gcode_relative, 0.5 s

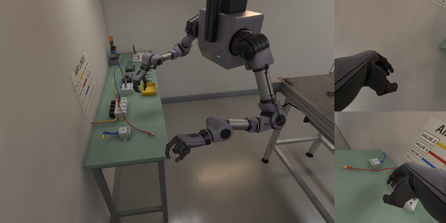R 398 -337 183, 1 19 -98, 98 19 4, 31, tips 15 24 124, 23 70 125, 5 70 125, -11 40 66, -27 38 59. L 522 360 273, 71 12 -69, -68 39 -63, 30, tips 15 -24 124, 22 -69 125, 5 -69 125, -11 -40 66, -27 -38 60. Base. Camera 764 831 904, -34 -72 -60, -89 46 -4

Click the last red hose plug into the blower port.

T1 G91 G1 X0.0 Y0.0 Z0.0 A0.3 B-0.2 C0.0 S30.6
M100 (base) 3.0 55.3 12.9
